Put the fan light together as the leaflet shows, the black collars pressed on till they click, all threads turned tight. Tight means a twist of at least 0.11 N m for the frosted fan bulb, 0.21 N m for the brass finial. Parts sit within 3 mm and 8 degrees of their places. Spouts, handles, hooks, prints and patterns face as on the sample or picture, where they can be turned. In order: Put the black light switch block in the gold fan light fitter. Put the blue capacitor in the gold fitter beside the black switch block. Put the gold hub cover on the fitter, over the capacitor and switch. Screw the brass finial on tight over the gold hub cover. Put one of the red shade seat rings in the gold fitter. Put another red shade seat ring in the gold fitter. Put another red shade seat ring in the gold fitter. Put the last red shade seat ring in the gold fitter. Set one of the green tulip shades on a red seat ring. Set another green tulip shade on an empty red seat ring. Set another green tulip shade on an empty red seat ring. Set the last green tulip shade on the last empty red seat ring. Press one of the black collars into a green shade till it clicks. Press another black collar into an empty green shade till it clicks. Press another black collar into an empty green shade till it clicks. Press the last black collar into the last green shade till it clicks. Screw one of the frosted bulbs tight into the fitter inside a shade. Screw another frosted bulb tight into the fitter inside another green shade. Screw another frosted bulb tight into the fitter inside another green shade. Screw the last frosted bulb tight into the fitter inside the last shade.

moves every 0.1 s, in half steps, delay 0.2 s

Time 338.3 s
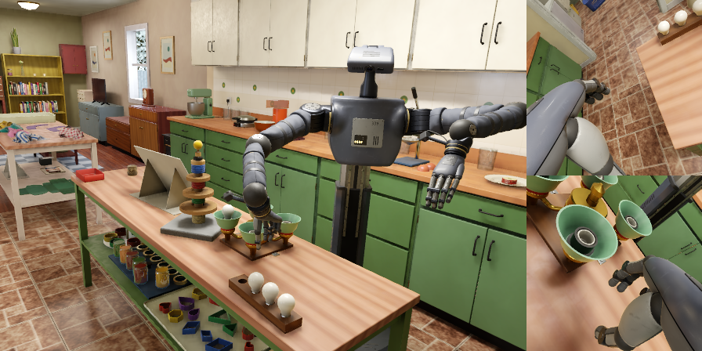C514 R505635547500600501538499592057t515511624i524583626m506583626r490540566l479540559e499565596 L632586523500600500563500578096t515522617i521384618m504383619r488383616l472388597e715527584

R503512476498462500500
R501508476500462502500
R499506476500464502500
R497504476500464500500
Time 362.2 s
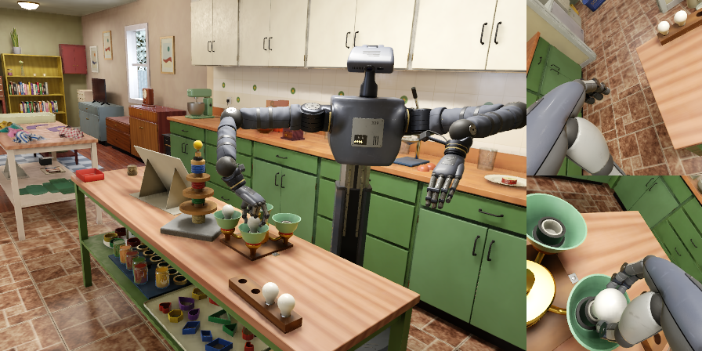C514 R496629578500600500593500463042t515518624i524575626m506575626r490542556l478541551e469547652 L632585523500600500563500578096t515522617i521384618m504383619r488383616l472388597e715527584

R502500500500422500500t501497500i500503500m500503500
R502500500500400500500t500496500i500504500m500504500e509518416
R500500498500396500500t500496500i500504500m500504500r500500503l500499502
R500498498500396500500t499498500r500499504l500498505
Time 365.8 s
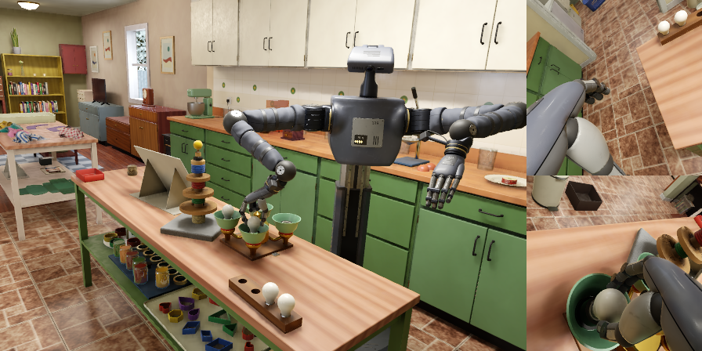C514 R496629578500600500407500536041t515518625i524574625m506574626r490540559l479539554e474547626 L632586523500600500563500578096t515522617i521384618m504383619r488383616l472388597e715527584

R500500500500602500500
R502498500500602500500r499501499l500501499
R500498500500602500500e500504500
R500500500500602500500
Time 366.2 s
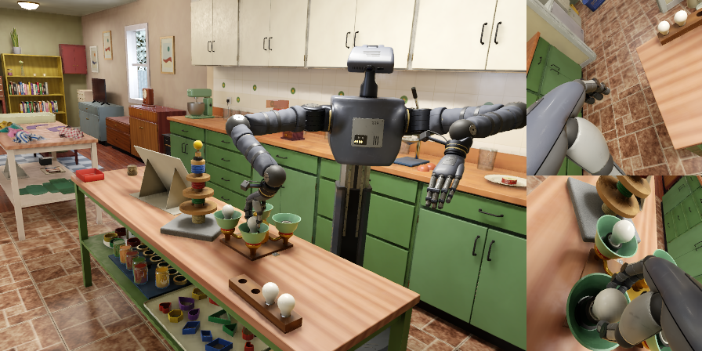C514 R496629578500600500457500590041t515518624i524574625m506574626r491541557l479540552e477550620 L632586523500600500563500578096t515522617i521384618m504383619r488383616l472388597e715527584

R500498500500602500500r500501499l500501499
R500498502500604500500
R500500502500604500500
R500500500500602500500
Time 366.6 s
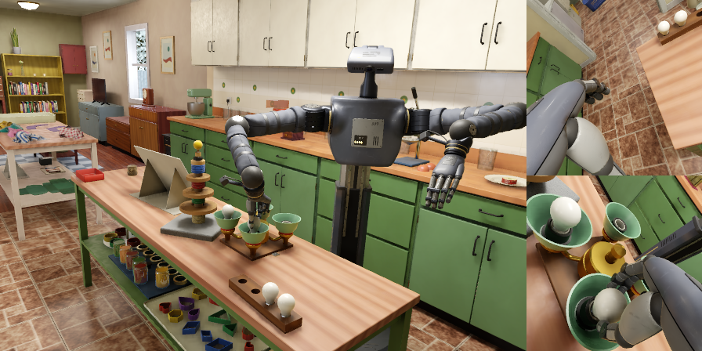C514 R496629578500600500531500595041t515518624i524575625m506574626r490542556l478542551e477552621 L632586523500600500563500578096t515522617i521384618m504383619r488383616l472388597e715527584

R502498500498602500500
R502498500498602500500
R500500502500602500500
R500500502500602500500
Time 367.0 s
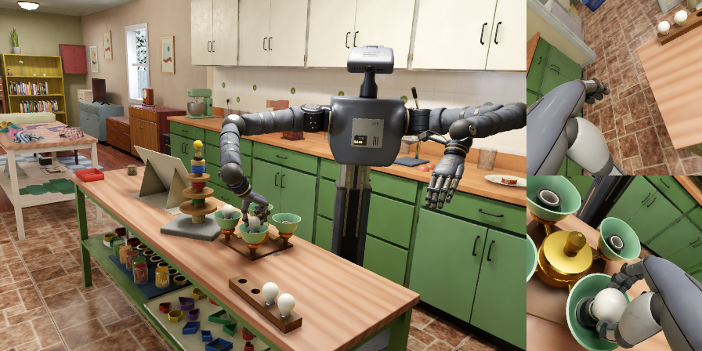C514 R496630578500600500588500547041t515518624i524575625m506574626r490542556l478542551e472552632 L632585523500600500563500578096t515522617i521384618m504383619r488383616l472388597e715527584

R500498500498602500500
R500498500498602500500
R500500500500602500500
R500500500500596500500t500508499i500496499m500496499r500501500
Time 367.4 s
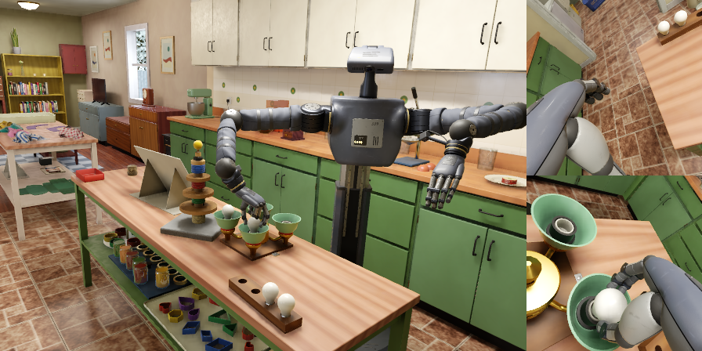C514 R496630578500600500596501473041t515518624i524574625m506574626r490542556l478542551e469548649 L632586523500600500563500578096t515522617i521384618m504383619r488383616l472388597e715527584

R502498500498566500500t500503500i500499500m500498500
Rt500499500i500501500m500501500r500499500
R500500500500476500500t501498500i500502500m500502500r500499500
R500500500500434500500t501497500i500503500m500503500
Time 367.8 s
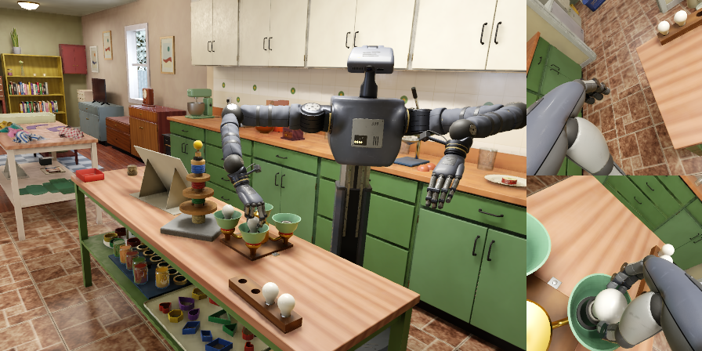C514 R496630578500600500567500425043t514517624i524575625m506575626r490543556l478542551e469544662 L632585523500600500563500578096t515522617i521384618m504383619r488383616l472388597e715527584

R500500500500414500500t500496500i500504500m500504500
R500500498500410498500i500504500m500505500r500498502l500499501
R500500500500410498500i500503500r500499506l501498505e503516426
R502498500500410500500m500502499r500499505l500498504
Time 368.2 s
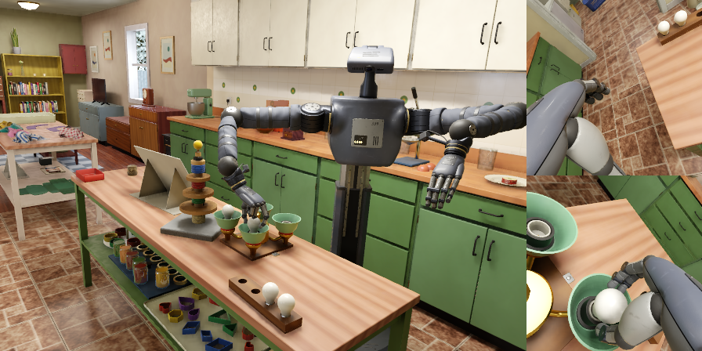C514 R496630578500600500593500463050t515513624i524579625m506579626r490542556l478542551e469546656 L632586523500600500563500578096t515522617i521384618m504383619r488383616l472388597e715527584

R500498498500410502500l501498504
R500500500502414502500t500504500i500496500m500496500r500500505l501499505
R500500500502440500500t500506500i500495500m500495500
R500500500500470500500i500495500m500495500
